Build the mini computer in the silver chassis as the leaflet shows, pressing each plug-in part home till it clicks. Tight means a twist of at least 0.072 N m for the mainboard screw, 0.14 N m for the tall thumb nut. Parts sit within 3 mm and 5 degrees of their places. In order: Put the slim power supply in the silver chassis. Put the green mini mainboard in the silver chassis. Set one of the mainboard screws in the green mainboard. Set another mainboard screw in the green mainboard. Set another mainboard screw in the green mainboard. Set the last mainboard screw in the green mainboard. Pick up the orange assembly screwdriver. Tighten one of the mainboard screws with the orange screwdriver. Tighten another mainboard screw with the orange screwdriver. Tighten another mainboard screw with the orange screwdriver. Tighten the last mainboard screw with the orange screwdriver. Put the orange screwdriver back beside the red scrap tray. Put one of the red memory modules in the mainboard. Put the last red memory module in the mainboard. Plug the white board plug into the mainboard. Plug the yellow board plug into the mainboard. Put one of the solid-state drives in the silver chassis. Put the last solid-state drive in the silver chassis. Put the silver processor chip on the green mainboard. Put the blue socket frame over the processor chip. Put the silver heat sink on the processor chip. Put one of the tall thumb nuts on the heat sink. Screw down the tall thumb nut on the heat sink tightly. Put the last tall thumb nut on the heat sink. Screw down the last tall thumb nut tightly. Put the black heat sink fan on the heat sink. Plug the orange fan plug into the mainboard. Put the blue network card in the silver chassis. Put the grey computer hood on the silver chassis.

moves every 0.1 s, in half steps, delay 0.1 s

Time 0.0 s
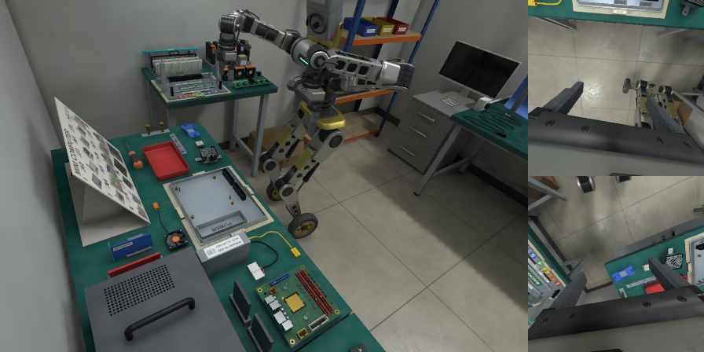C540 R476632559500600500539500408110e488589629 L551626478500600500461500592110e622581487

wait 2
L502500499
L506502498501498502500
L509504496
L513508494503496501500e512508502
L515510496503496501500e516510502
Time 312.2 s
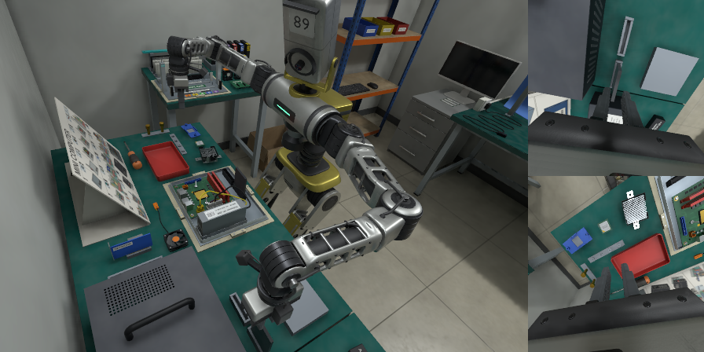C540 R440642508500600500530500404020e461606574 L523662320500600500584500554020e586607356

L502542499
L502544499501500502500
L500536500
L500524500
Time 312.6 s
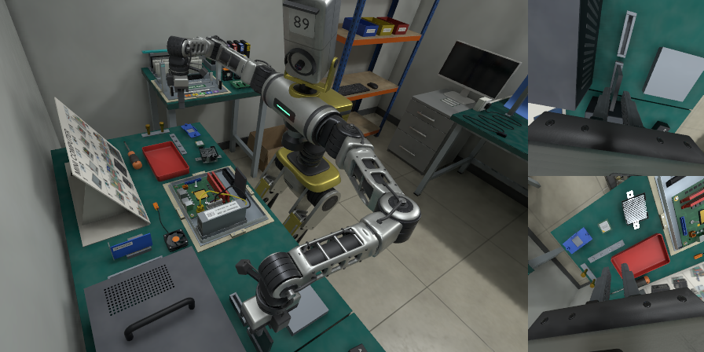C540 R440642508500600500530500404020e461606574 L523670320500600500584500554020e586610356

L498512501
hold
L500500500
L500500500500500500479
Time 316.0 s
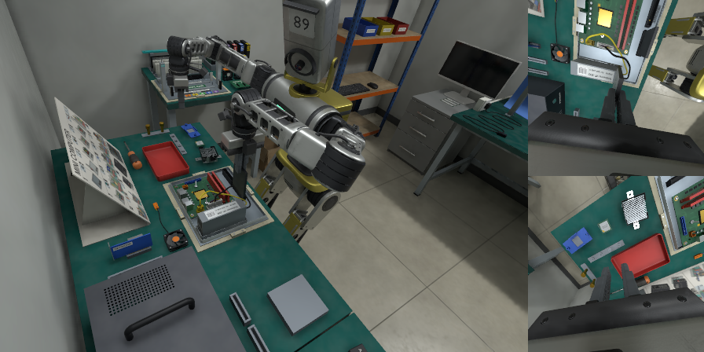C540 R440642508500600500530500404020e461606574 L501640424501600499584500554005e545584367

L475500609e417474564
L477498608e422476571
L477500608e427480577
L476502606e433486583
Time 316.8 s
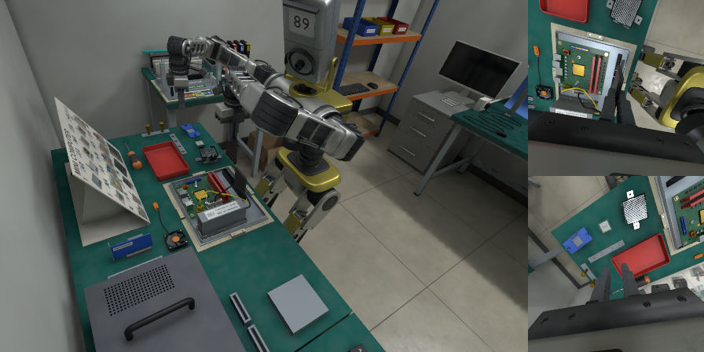C540 R440642508500600500530500404020e461606574 L492647465501600499584500554005e515580398

L497572508
L500556500
L501540497e494512502
L501522497
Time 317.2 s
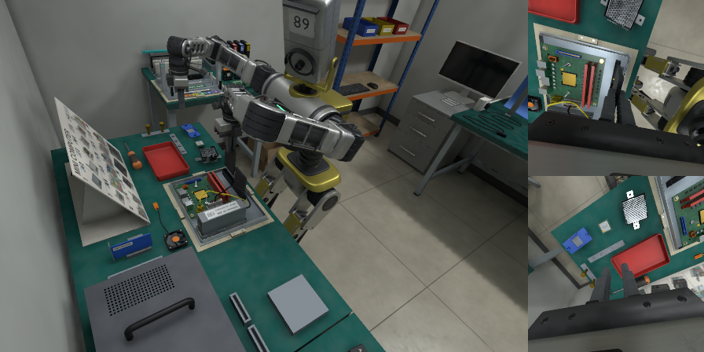C540 R440642508500600500530500404020e461606574 L492660466501600500584500554005e512586400

hold
hold
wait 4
L498510501501500502500
L496518500
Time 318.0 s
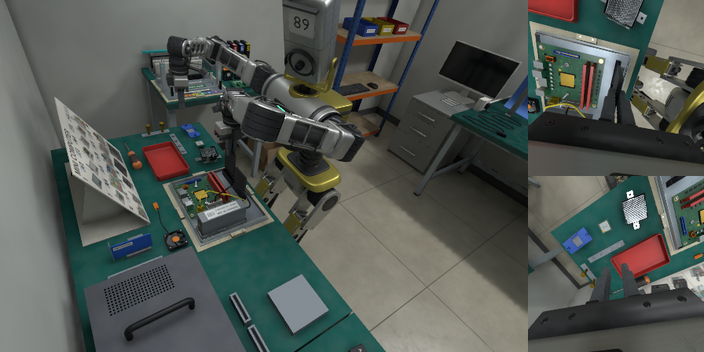C540 R440642508500600500530500404020e461606574 L492661466500600500584500554005e512586400

hold
L500504500
L500500500501500502500
L500500500
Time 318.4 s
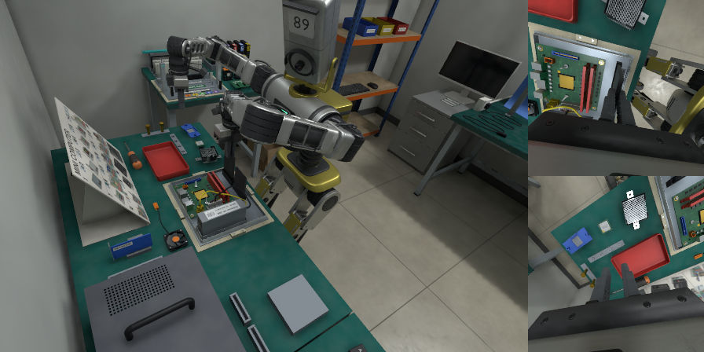C540 R440642508500600500530500404020e461606574 L491663466500600500584500554005e511587400

hold
L500502500
L500510500
L500520500
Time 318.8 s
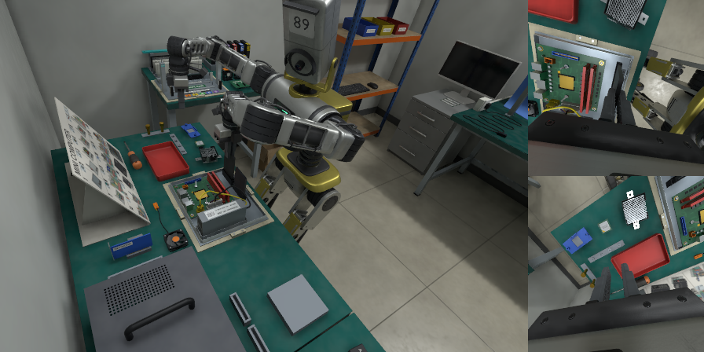C540 R440642508500600500530500404020e461606574 L491664466499600500584501554005e511587400

L500526500
L500526500
L500526500
L500524500
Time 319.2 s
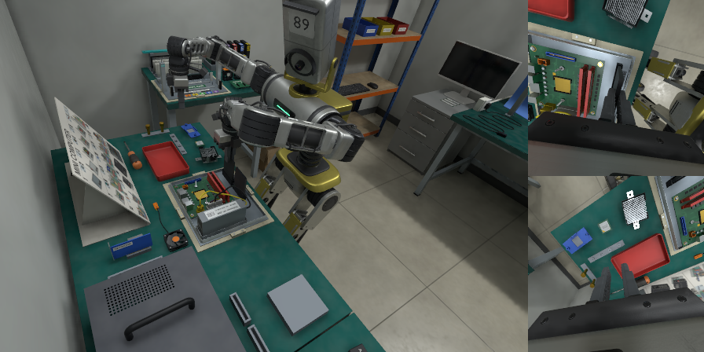C540 R440642508500600500530500404020e461606574 L491670466499600500584501554005e510590400

L500522500
L500528500
hold
hold
L500520500
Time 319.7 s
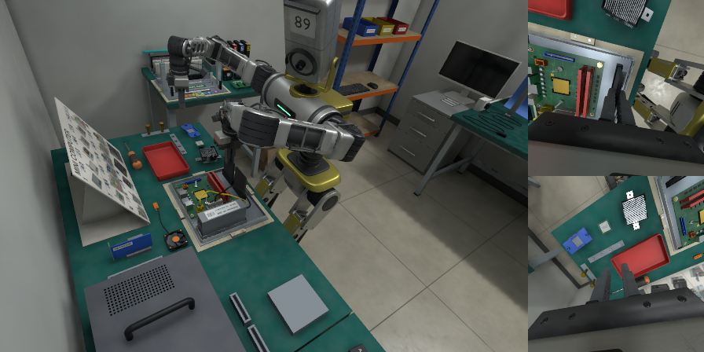C540 R440642508500600500530500404020e461606574 L491670466499600500584501554005e509591401

L500510500
L500502500
L500498500
L500496500
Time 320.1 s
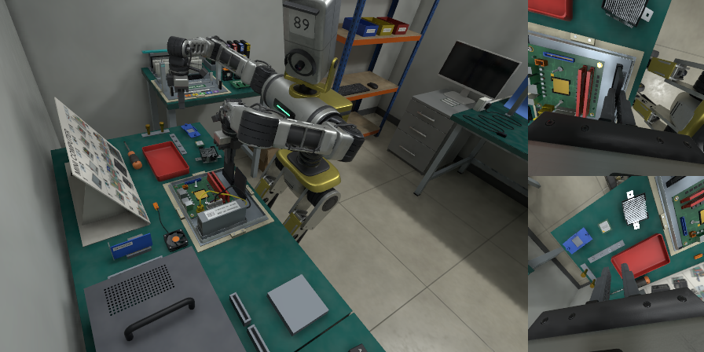C540 R440642508500600500530500404020e461607574 L491670466499600500584500554005e510591400

hold
hold
L500496500500500500515
hold
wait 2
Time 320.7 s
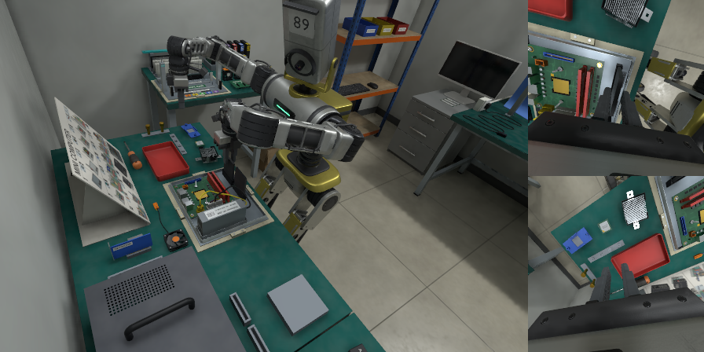C540 R440642508500600500530500404020e461606574 L491670466499600500584500554020e510591400

R503510503500510500514 L500490500
R509526507500526500500 L500472500e508478499
R516546513500546500500 L501456497
R523562518500562500500 L502450495500498500500
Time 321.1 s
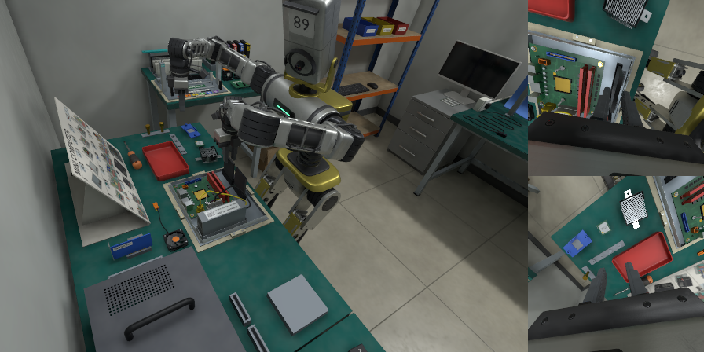C540 R441646509500600500516500401034e463608576 L491666466499600500584501554020e511587400

R528574520500572500500 L507454486500494500500
R528576520500576500500 L510460474500490500500
R528576520500576500500 L514472461500486500500
R528576520500578500500 L516482452500484500500
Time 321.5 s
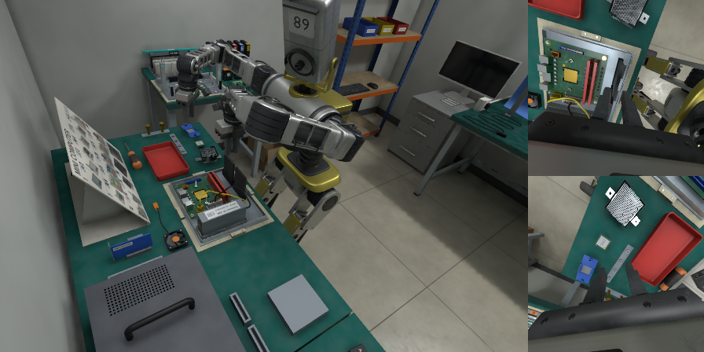C540 R447661513500600500463500407034e470612582 L493656462499600500581501558020e516583394

R528574520500576500500 L523488438499478498500
R528570519500572500500 L529488420499472498500e559488431
R522558517500560500500 L534488407500468500500e575488426
R516540511500542500500 L537488404500466500500e586494426
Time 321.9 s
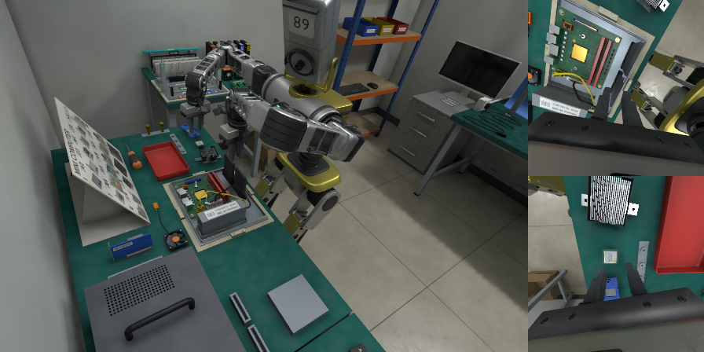C540 R453677518500600500420500440034e475613586 L498653447499600500569500572020e529581380

R509522507500524500500 L537486404499466498500e592500430
L536486402499464498500e599506436
R500502500500502500500 L535486400500464500500e604512444
L535488400499466498500e606516452
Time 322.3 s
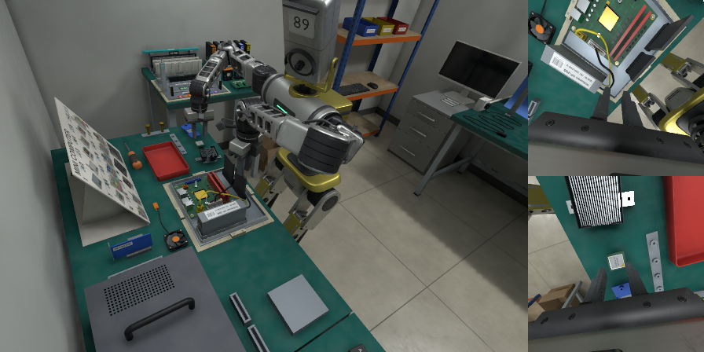C540 R455682519500600500412500453034e476613586 L506650425499600501548500588020e551582366

R500500500 L534486403499466498500
L536486402499466498500
L536486402500464500500
L535488400498464501500
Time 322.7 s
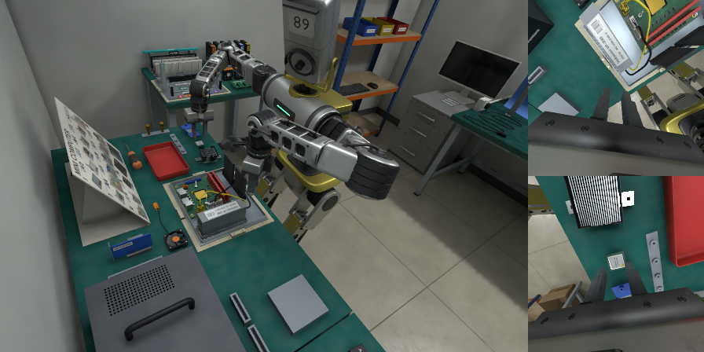C540 R455682519500600500412500453034e476613586 L514647404499600501523499597020e574589359

L535486400497466499500
L535486400499466498500
L532486403499466498500
L532488408497468499500e558524508
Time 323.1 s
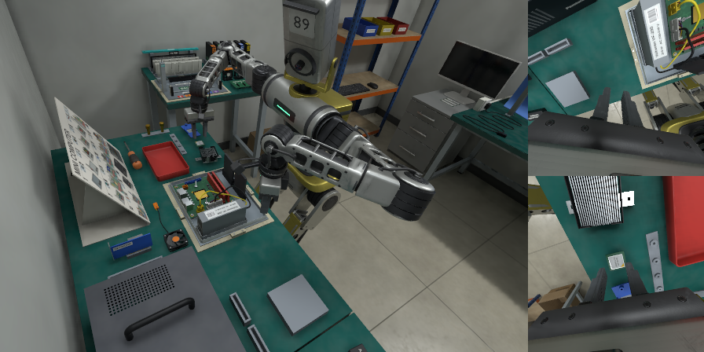C540 R455682519500600500412500453034e476613586 L522644383499600501497499600020e592598358

L526488424497474499500
L516492447499482498500
L509496470499490498500
L503498488498496501500
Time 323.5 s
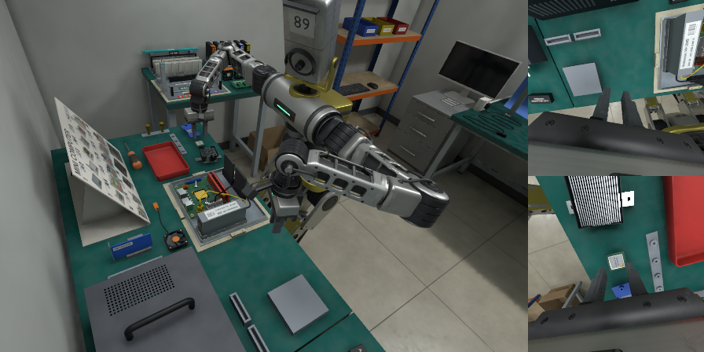C540 R455682519500600500412500453034e476613586 L527642369500600501480499598020e598601360

L501498497498498501500
hold
hold
R499520498
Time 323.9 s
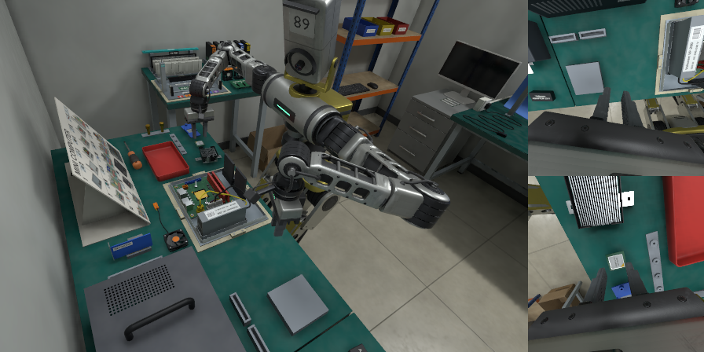C540 R455682519500600500412500453034e476613586 L528642368500600500479500598020e598601360

R501540497
R501542497
R499530498
R500516500
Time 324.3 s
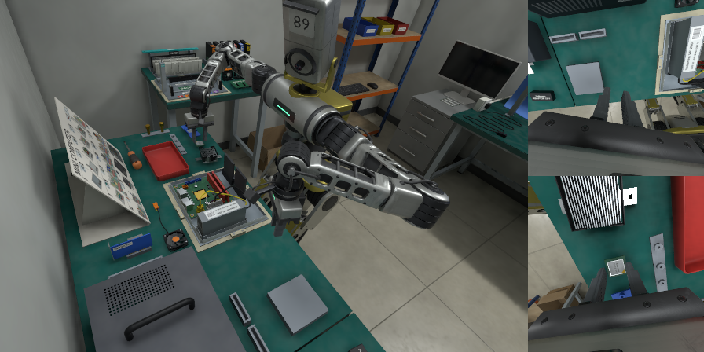C540 R455689518501600500412501453034e473614585 L528642368500600500479500598020e598601360

hold
hold
R500502500500500500495
hold
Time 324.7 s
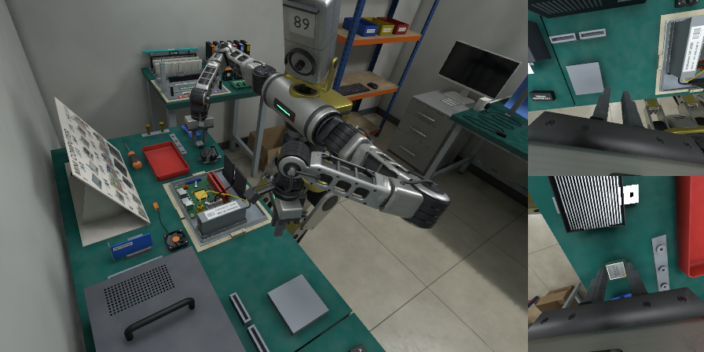C540 R455690518500600500412500453034e473614585 L528642368500600500479500598020e598601360

R500502500500500500495
hold
R500502500500500500495
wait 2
R500482500
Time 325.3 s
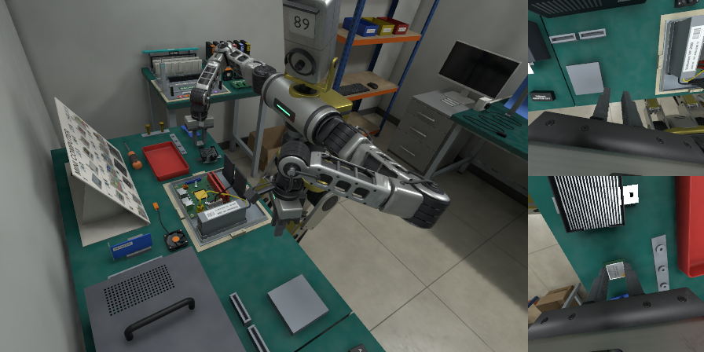C540 R455690518500600500412500453028e473614585 L528642368500600500479500598020e598601360

R501464497
R503456486500498500500 L500500500
R505462472
R508472457
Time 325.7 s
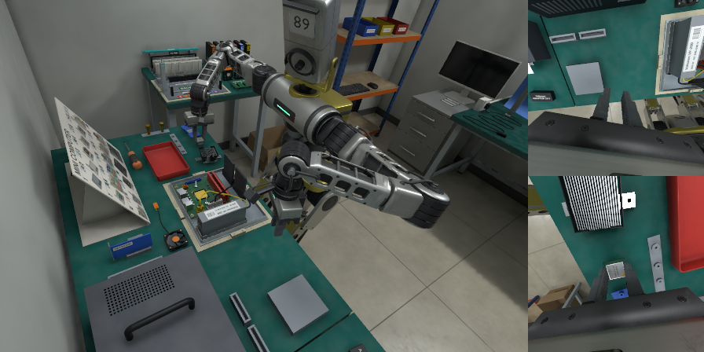C540 R455683516500600500412500452028e472613584 L528642368500600500479500598020e598601360

R510484448
R512490432500498500500
R515490413
R517490403500498500500
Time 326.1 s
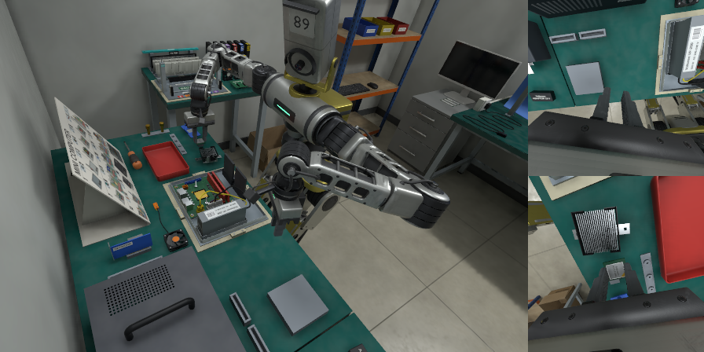C540 R458679503500600500413500451028e459615572 L528642368500600500479500598020e598601360

R517490399500496500500e427498396
R517490399
R519488398498498501500
R519488398498498501500
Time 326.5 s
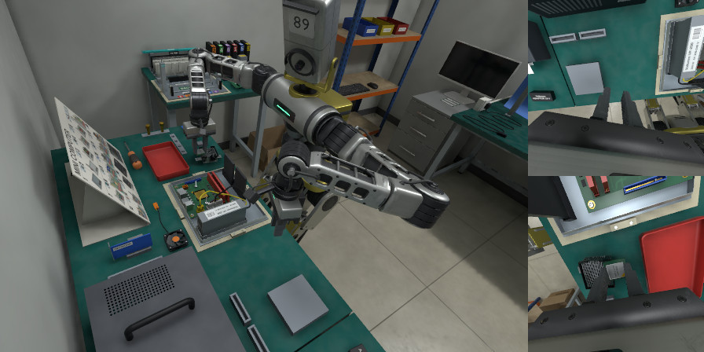C540 R462677481500600501414501450028e445615548 L528642368500600500479500598020e598601360

R519488398498496501500
R519490398
R519490398e492494390
R519490398500498500500e500492393
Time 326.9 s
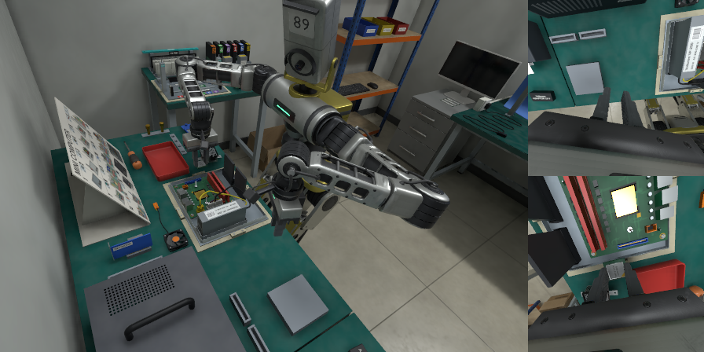C540 R466674459500600501414500448028e441614523 L528642368500600500479500598020e598601360

R518496401500496500500e507498401
R514524422e511516425
R510552448497498499500e512530451
R505554476e508530477
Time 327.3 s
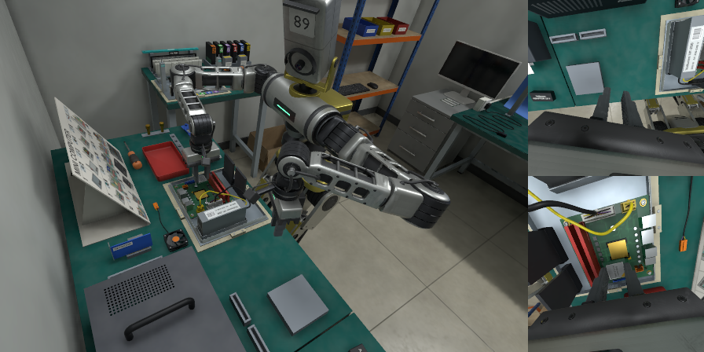C540 R470677440500600501415500447028e444617506 L528642368500600500479500598020e598600360

R499540494e502518495
R498520501e500506500
Re500500500
hold
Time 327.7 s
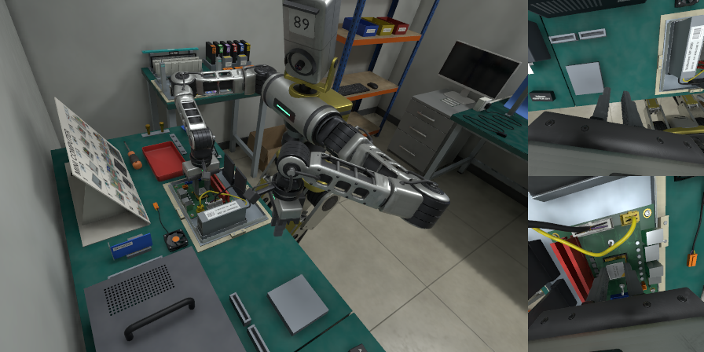C540 R470684438500600500416500446028e444619505 L528642368500600500479500598020e598601360

hold
hold
hold
hold
R498502501502500510500
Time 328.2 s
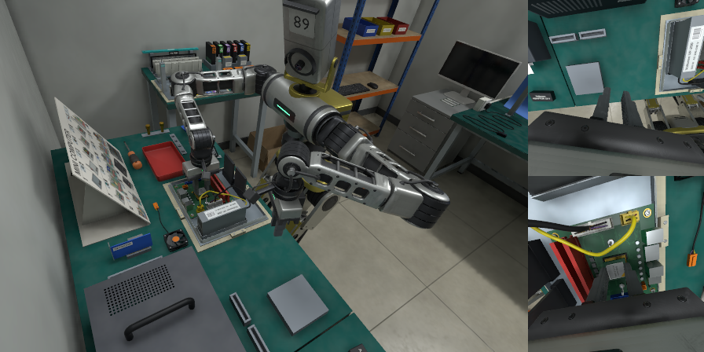C540 R470684438500600500416500446028e444619505 L528642368500600500479500598020e598601360

R496502500505502517500
R497504499505502517500
R497506499504500514500
R498504501501500508500
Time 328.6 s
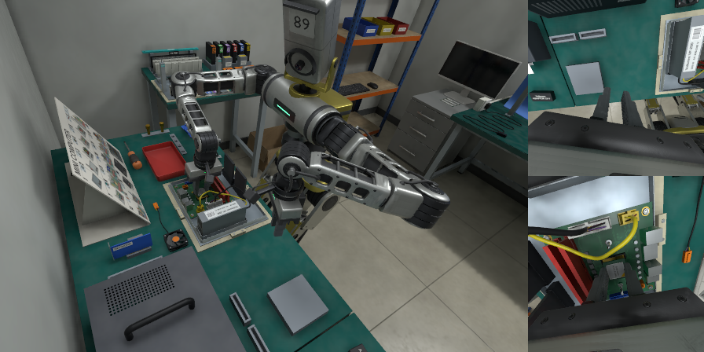C540 R469685438488599503416492447028e445618501 L528642368500600500479500598020e598601360

R500502500
hold
hold
R500504500
R500506500
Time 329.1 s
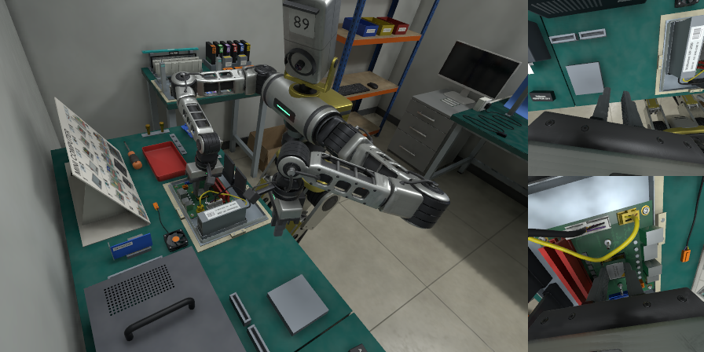C540 R469686438487599503416491447028e445618500 L528642368500600500479500598020e598601360

R502504499
R504502498
R506502498
R506502499
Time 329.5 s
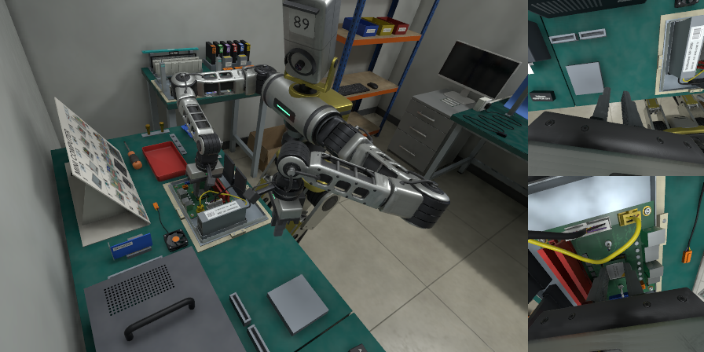C540 R470686438487599503416491447028e445618500 L528642368500600500479500598020e598601360

R504504500499500494500
R504506500496500486500
R503506501497500482500
R503508501497500484500
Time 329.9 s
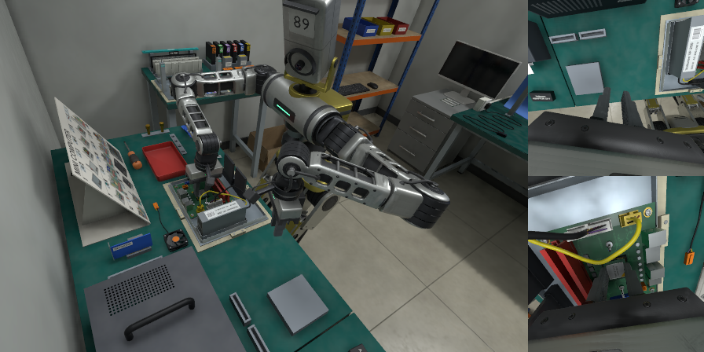C540 R470687438493600502415495447028e445620502 L528642368500600500479500598020e598601360

R503508501498500490500
hold
R501504502
hold
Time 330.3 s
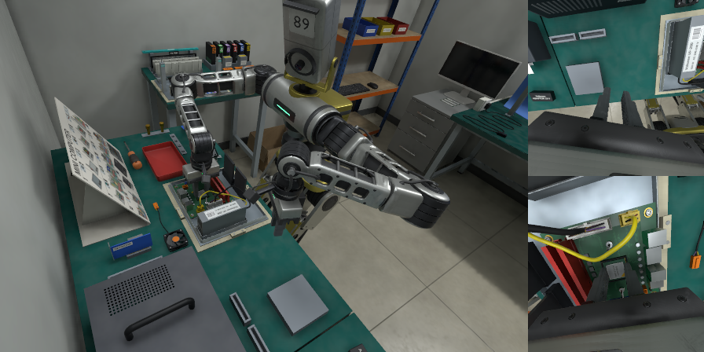C540 R470687438499600500415499447028e444621504 L528642368500600500479500598020e598601360

R498504501
hold
hold
R498502501
R498500501500500500510
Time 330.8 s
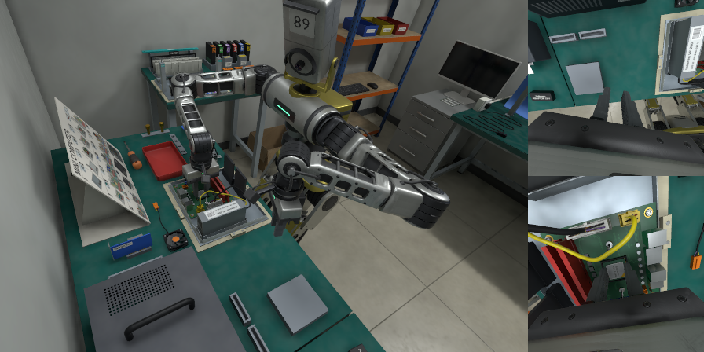C540 R470687438500600500415500447028e444621504 L528642368500600500479500598020e598601360

R498500501500500500506
hold
hold
R500496500
